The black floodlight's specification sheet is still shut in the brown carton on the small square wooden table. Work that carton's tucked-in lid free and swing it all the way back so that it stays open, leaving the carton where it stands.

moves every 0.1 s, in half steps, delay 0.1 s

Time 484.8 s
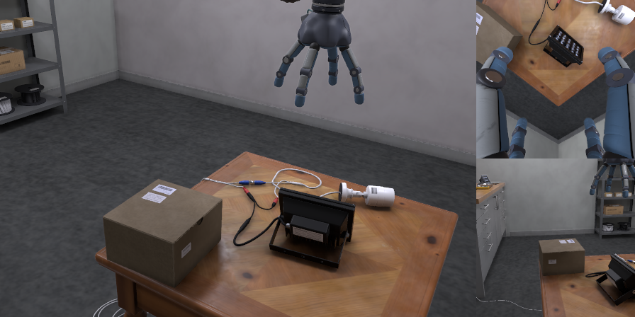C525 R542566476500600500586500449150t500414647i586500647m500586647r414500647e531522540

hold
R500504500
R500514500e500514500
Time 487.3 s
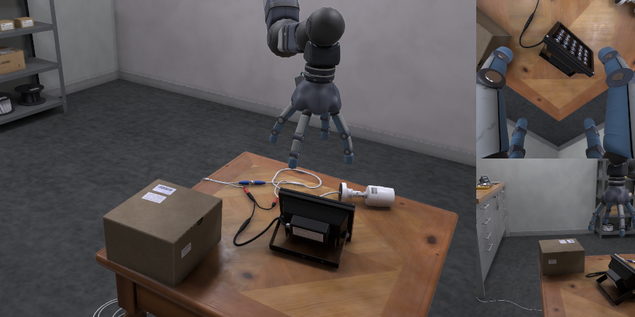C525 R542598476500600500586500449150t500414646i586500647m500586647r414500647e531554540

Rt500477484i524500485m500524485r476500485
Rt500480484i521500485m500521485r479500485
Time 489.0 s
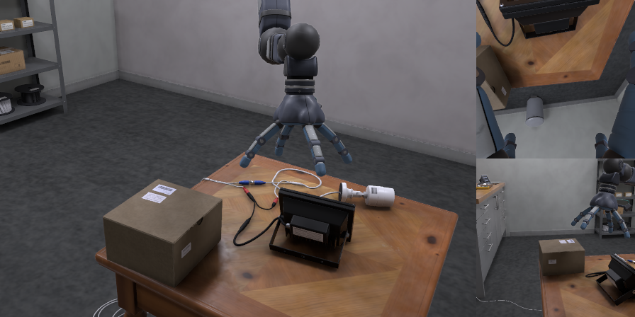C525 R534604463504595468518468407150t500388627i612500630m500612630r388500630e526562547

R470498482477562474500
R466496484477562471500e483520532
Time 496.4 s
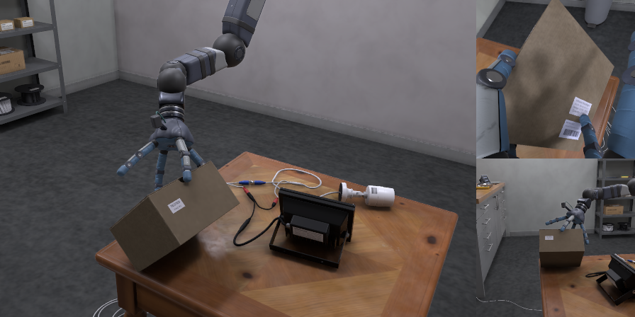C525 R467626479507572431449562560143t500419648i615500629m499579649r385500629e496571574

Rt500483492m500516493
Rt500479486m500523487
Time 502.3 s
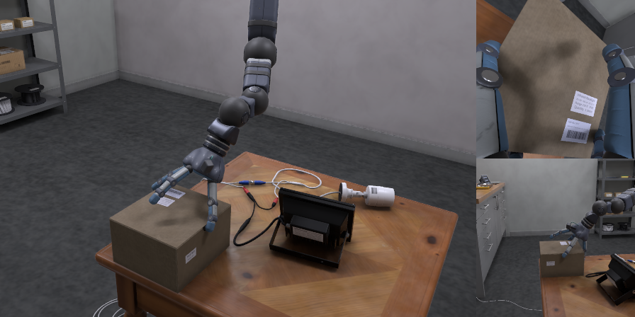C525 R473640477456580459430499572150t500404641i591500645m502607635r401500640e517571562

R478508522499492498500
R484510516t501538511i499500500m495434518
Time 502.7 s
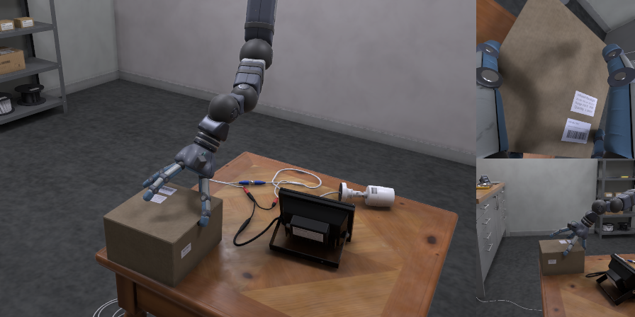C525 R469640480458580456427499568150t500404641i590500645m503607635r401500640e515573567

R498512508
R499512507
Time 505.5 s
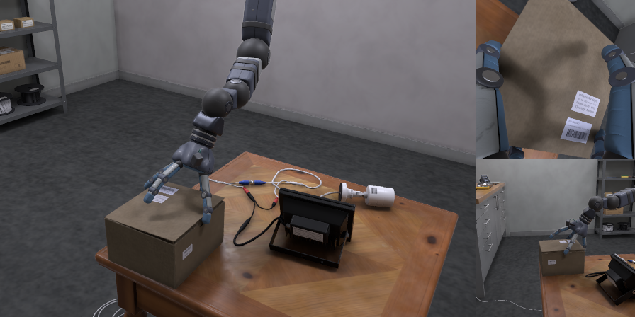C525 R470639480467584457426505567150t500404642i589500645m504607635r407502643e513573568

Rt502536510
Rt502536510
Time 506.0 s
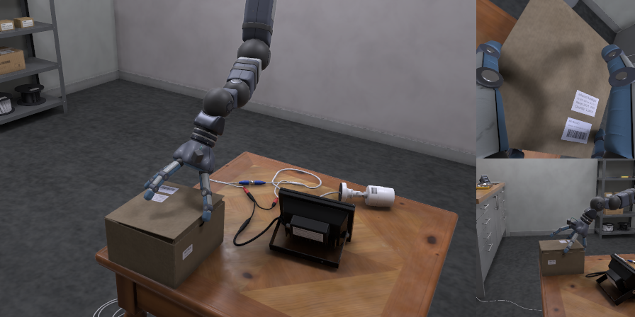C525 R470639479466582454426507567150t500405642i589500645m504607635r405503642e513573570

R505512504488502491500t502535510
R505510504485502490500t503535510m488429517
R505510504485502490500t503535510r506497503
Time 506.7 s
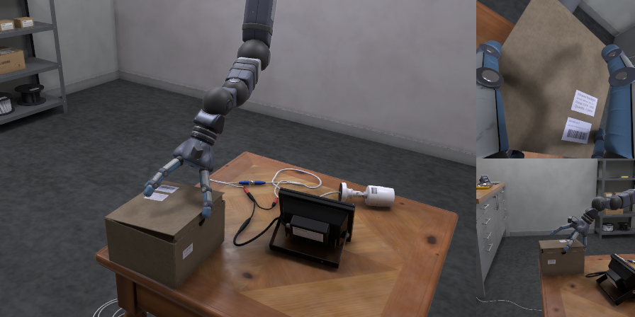C525 R470637479467579449427512567150t500404642i589500645m504606635r403504641e513574573

Rt503536510m486429516
Rt503535510
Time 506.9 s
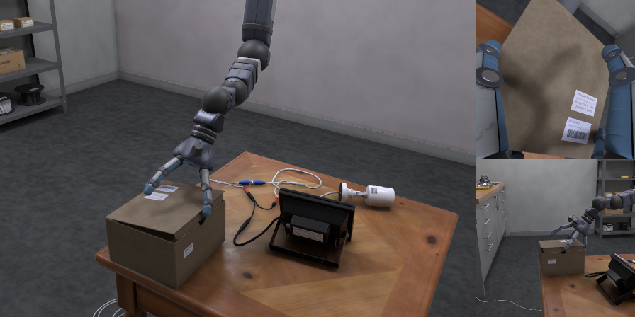C525 R470637479468579448427515567150t500404641i589500645m504606635r402504641e513575574

Rt503535510r506496503
Rt503535510
R505512504495500487500t503535511
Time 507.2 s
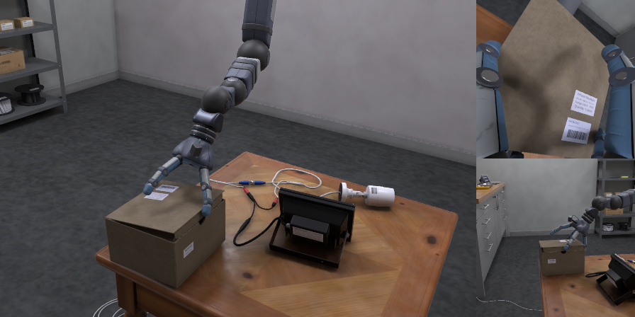C525 R470637479468579447427515567150t500404641i589500645m503606635r402504640e513575574

R504512503500498479500t503535511
R504510500504498475500t504535511m486429516r505496503
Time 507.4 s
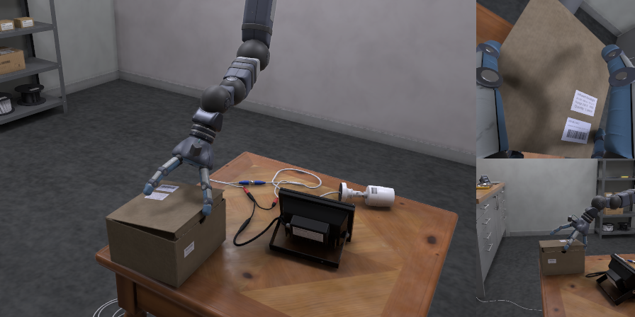C525 R470637479470580449427515566150t500404641i589500645m503606635r402504641e513575573

R505510502507498471500t503535511r505497503
R505508502506498469500t503535511m487428516r505498503
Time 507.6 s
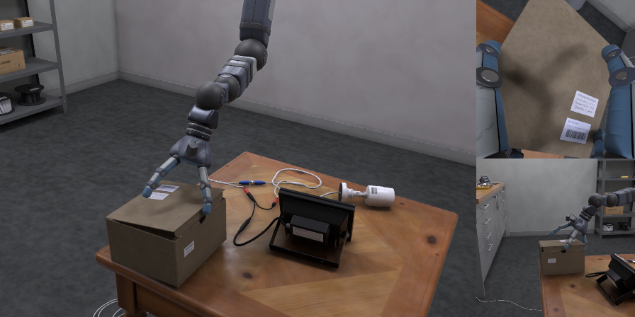C525 R471636479475584452427517566150t500404641i589500645m502606635r405501642e511574571

R500506504503498469500t504536511m489428516r505499503
R498504505499498469500t503536511
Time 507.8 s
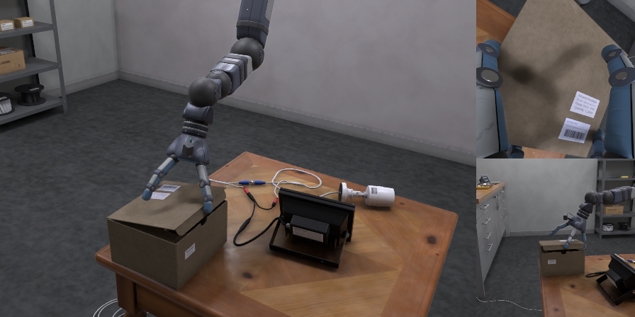C525 R471636479481587455428519566150t500404641i589500645m501606635r407500643e508573569

R499502507494500469500t503536511m491428516
R500502509492500473500t503536511m493428516
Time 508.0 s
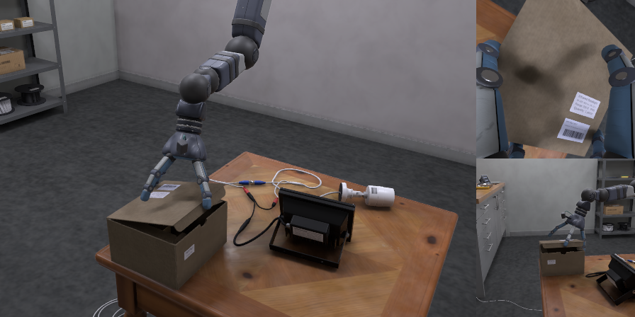C525 R471634479490589456429525566150t500404641i589500645m499606635r409500645e505571567

R500502509489500476500t503536511
R502508508491502480500t503536511
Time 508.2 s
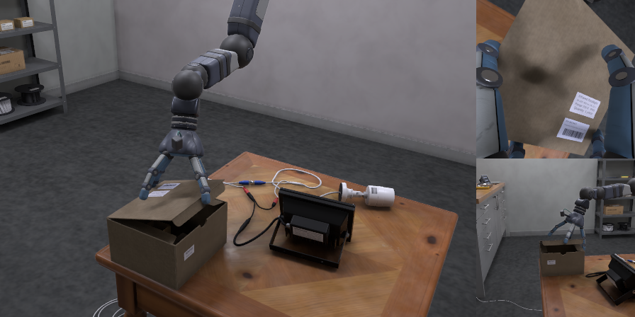C525 R471633479496589454430530565150t500403641i589500645m499605636r410500645e501570567

Rt503536511m494429516
Rt503536511
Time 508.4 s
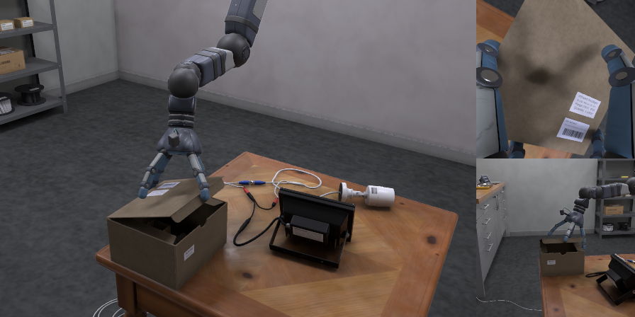C525 R471632479499588453432534565150t500403641i589500645m499605636r410500645e499570567

Rt503536511
R504516507t503537511
R502512508492500486500t503537511m494430515
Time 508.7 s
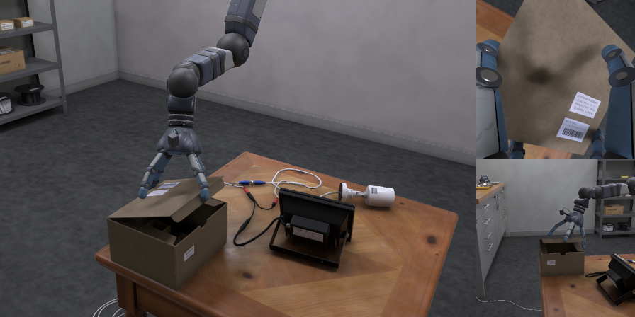C525 R471632479499588453432534565150t500403641i589500645m499605636r410500645e498569567

R500506509489500481500t502537511
R496500509485502474500t503537511m495431515
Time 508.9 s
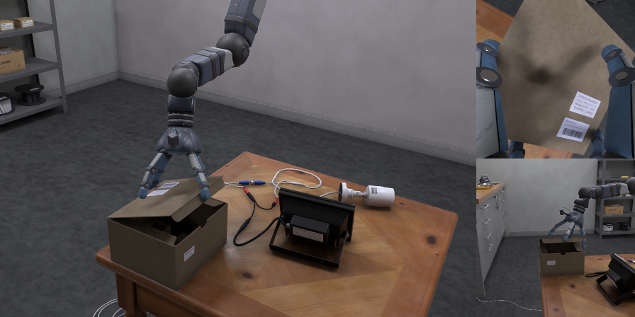C525 R471631479501588453432535564150t500403640i589500645m499605636r410500645e498569566

R496496509483502469500t502537511
R493492513482500467500t502538512m495432515
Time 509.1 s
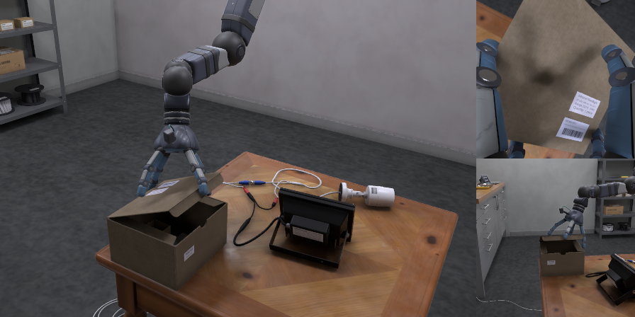C525 R470630479505586450435541563150t500402640i589500645m499604637r410500645e495568567

R493494513484500468500t502538512
R497498511487500473500t502538512m496433515
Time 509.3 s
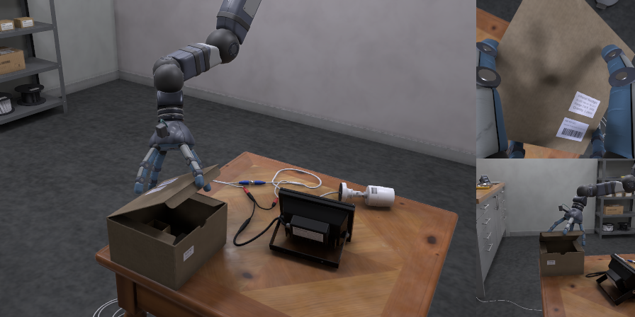C525 R469628480513583446438550561150t500402640i589500645m499604637r410500645e490567567

R500502509487500477500t502538512
R504506507t502538512
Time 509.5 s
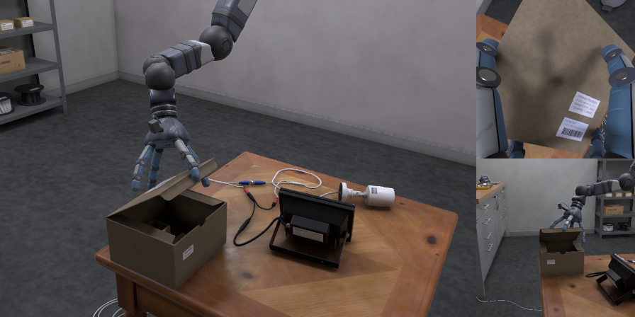C525 R468626480519580443442556560150t500402640i589500645m499604637r410500645e486565566

Rt502539512
Rt502539512m496434515
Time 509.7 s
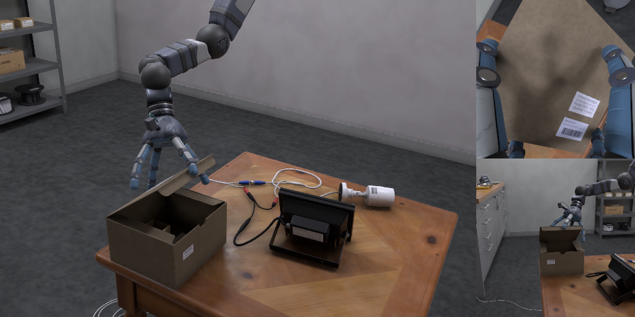C525 R467625481521578442444559558150t500402640i589500645m500604637r410500645e485564567

Rt502539512
Rt502531511m496445516
Rt502526510i503500499m497448516r497500498
Rt501514506i511500494m498471513r490500494
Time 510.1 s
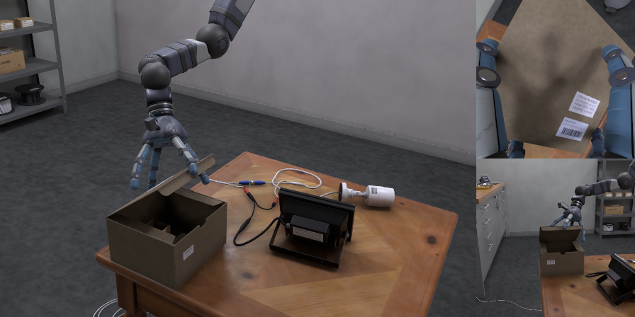C525 R467625481521578441444559558150t500402640i589500645m500604637r410500645e485564567

Rt501497497i519500489m499493504r481500488
Rt500492493i521500485m500508493r479500485
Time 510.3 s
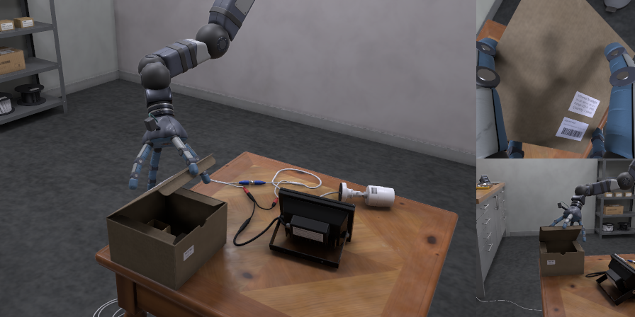C525 R468626481521578441444559558150t500400639i595500642m500604637r405500642e485564566

Rt500489490i515500488m500511492r484500488
R504506503496500493500t500491492
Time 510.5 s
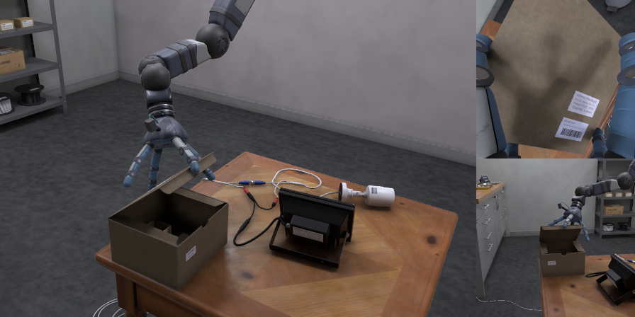C525 R468626481522578441445560558150t500395634i609500633m501607634r391500633e485564567

Rt500494494i504500497m500505496
hold
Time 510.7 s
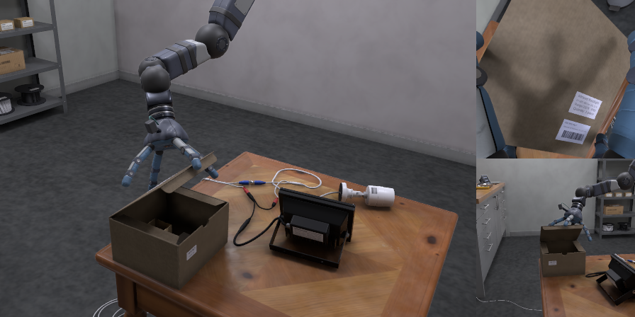C525 R468627481524577440446561558150t500388628i612500630m500614629r386500629e484564567

hold
R503496501498500505500
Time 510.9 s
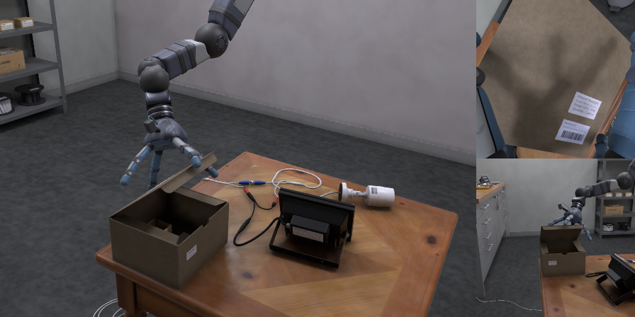C525 R468627481524576440446562557150t500388627i614500629m500614629r386500629e484564567

R507490501496498514500
R516484500493494529500
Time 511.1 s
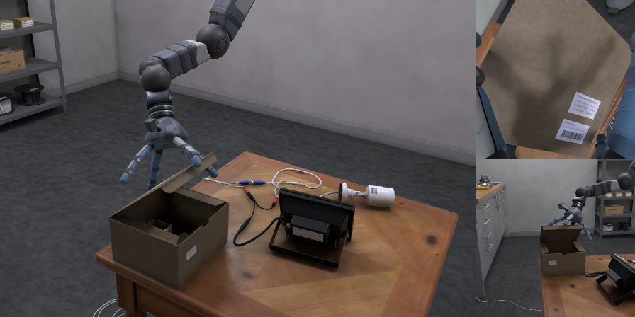C525 R469626481522577440445561557150t500388627i615500629m500614629r386500629e485564567

R524474498492490543500
R535470497493486554500
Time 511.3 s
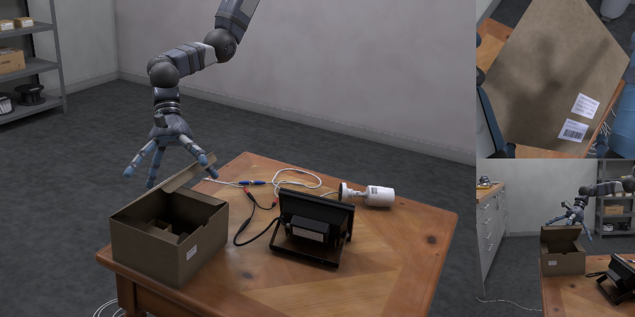C525 R470624481514577438436555554150t500388627i615500629m500614629r386500629e489568570

R540468494495480560500
R544474494497474561500
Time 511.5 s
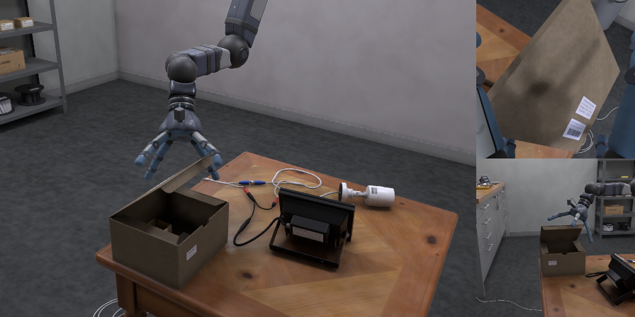C525 R474621480502578437423541548150t500388627i615500629m500614629r386500629e498572574

R545480491503468560500
R543488487510464559500
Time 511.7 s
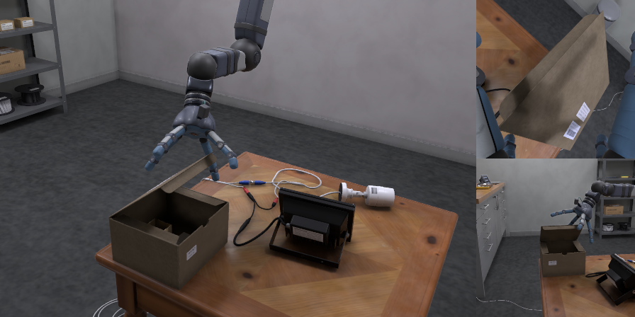C525 R478618480491577437411522539150t500388627i615500629m500614629r386500629e507575578

R542492486513462557500
R543498487513462557500
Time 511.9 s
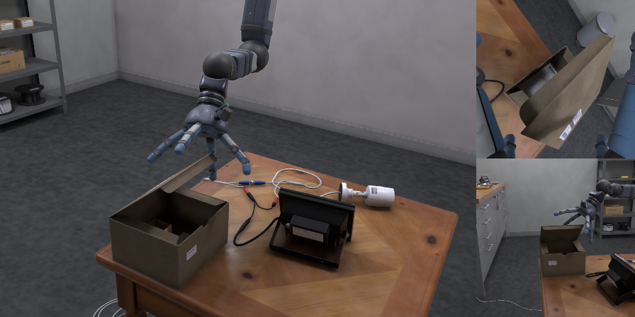C525 R483617478484577438404501527150t500388627i615500629m500614629r386500629e512576580

R544502489513462557500
R544508489514464558500
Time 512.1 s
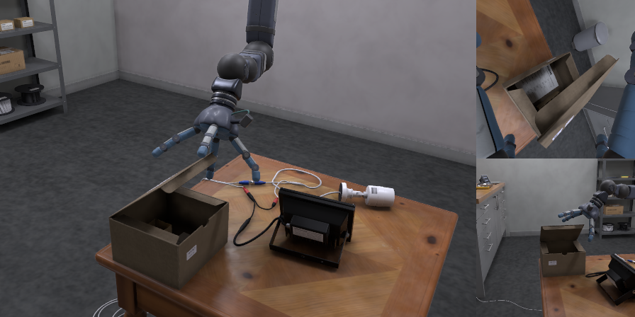C525 R486616477479576439402486516150t500388627i615500629m500614629r386500629e516577580

R543512487516464558500
R545520486519464556500
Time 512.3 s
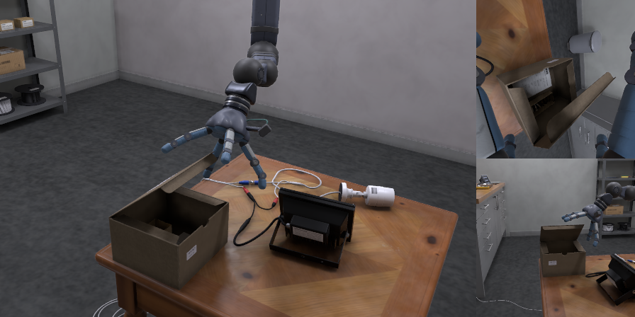C525 R492617476470573439408460497150t500388627i615500629m500614629r386500629e520576578

R546528484523462554500
R544542480530462545500
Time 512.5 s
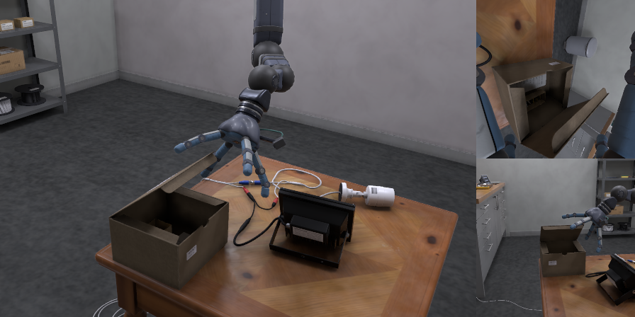C525 R497619474464571440419444482150t500388627i615500629m500614629r386500629e523576576

R538554479536464535500
R522558481532474517500
